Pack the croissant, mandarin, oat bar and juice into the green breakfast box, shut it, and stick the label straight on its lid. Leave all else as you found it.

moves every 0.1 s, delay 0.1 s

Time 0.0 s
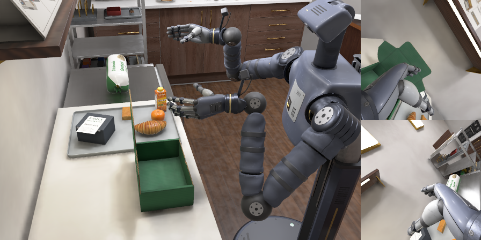C533 R501611575411511455455492589096t515488623i521606624m504606625r487607622l472604602e572672620 L508629486428502570569491572096t515512623i521394624m504394625r487393622l472396602e564695430

hold
R500497500 L500497500
R500490500e499491500 L500490500e499491500
R500482500e500482500 L500482500e500482500
R501478500e500478500 L501478500e500479500
R501479500e500480500 L501480500e500480500
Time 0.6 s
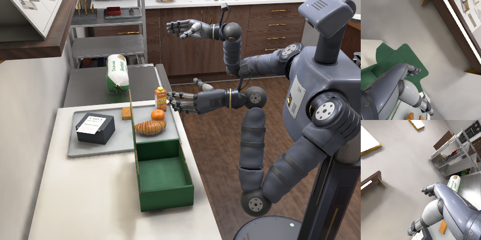C533 R501606575411511455455492589096t515488623i521606624m504606625r487607622l472604602e572668620 L508623486428502570569491572096t515512623i521394624m504394625r487393622l472396602e564690430

R500484500e502483500 L500484500e503483498
R500492500e503491500 L499492500e504491498
Re501498500
hold
hold
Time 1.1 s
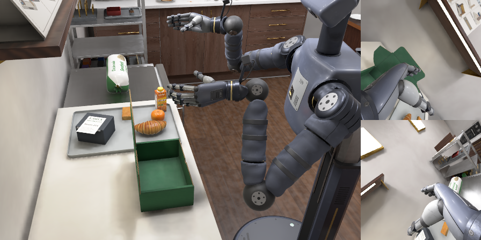C533 R501600575411511455455492589096t515488623i521606624m504606625r487607622l472604602e572661620 L508618486428502570569491572096t515512623i521394624m504394625r487393622l472396602e565684430

hold
R495514504503493498500t500502501i500498501m500498500r500498500l500498501 L499501489494492498500t500498501i500502501m500502500r500503500l500502501
R491528509506485497500t500510501i500490501m500489500r500489500l500492504 L497503477487485495500t500490501i500510501m500511500r500511500l500508504
R489536513508480496500t500511501i500489501m500488500r500488500l500492504 L495504469481483493500t500489501i500511501m500512500r500512500l500508504e485478486
R489539514508478496500t500512500i500489500m500488500r500489500 L493506463477484492500t500487500i500512500m500512500r500512500e489476474
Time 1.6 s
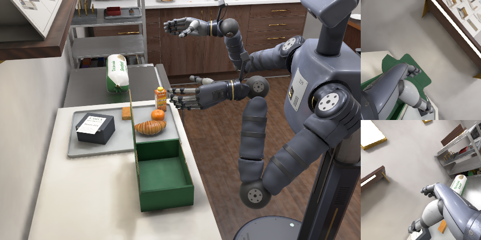C533 R498609576419517444442488580089t515494624i521598626m504599625r488599622l472599605e581664625 L507619479420514558558498581089t515506624i521402626m504401625r488401622l472401605e561681429

R488539512508478495500t500505501i500499500m500499500r500495500l501496502 L492507455474493492500t500488500i500511500m500512500r500512500l501506503e503479457
R487538510509478495500t500515501i500493501m500497500r500497500l501496502 L492507451472503491500t500487500i500511500m500512500r500512500l501513503e517481444
R488536509509479496500t500505500i500498500m500499500r500498500 L494506452473509490500t500486500i500511500m500512500r500512500l500518502e527481441
R489535511508480496500t500513499i500493500m500495500l500498501 L495505456476512490500t500488500i500511500m500512500r500512500l500514501e533480445
R488534513508481496500t500494499i500501499m500498500 L496505461478514490500t500490500i500512500m500512500r500512500l500511500
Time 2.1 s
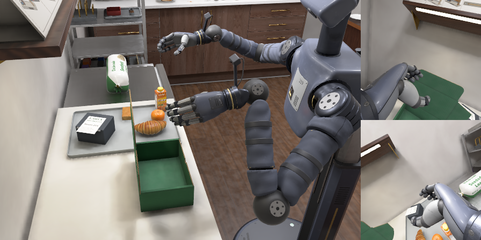C533 R493631581450534420413484547066t515509625i521589626m504592625r488591622l473593608e603656638 L503624454424552540559529575051t515486624i521419626m504420625r488420622l473420609e566669405

R487533514508482496500 L496505464479515490500t500491500i500512500m500512500r500512500l500510500
R487534511508481496500 L495506463478516490500t500491500i500506500m500505500r500505500l500504500
R486537509508479495500 L495506460477517490500t500497500i500506500m500505500r500505500l500504500
R486539508509478495500 L495506457476517491500t500497500
R486540509509478496500 L495507455474516492500t500498499i500503499
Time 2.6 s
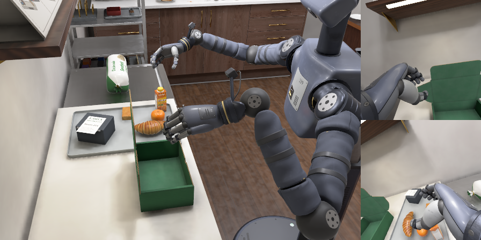C533 R487651588486549414401488509071t515504624i521590625m504590625r488591622l472592608e595657635 L502628432448580531584540538026t515474624i521433626m504433625r488433622l472430609e586656382

R486541510509478496500 L496508455475513498500t501489497i500506498m500503499
R486542510510479496500 L497509457477508506500t500497500i500502500m500501500e531502491
R487540509509481496500 L499509463480503512500t500494499i500503500m500502499e525525502
R489534508507484496500 L500508472486499516500t499504501i500497501m500499500e521538510
R491527506506487497500 L500506480492497516500
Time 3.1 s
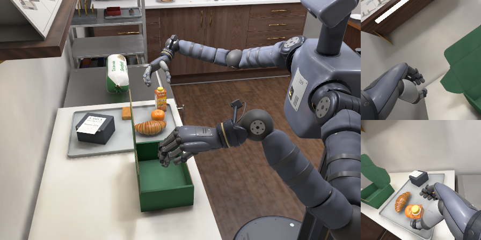C533 R481673592523561424405497469072t515504624i521590625m504590625r488591622l472592608e571657621 L501633408445584503584555505015t515467623i521438625m504436625r488434622l472432609e602653375

R496515504504493499500 L501503489496498510500
R499505502502498500500 L501500497499499503500t500502501
hold
hold
hold
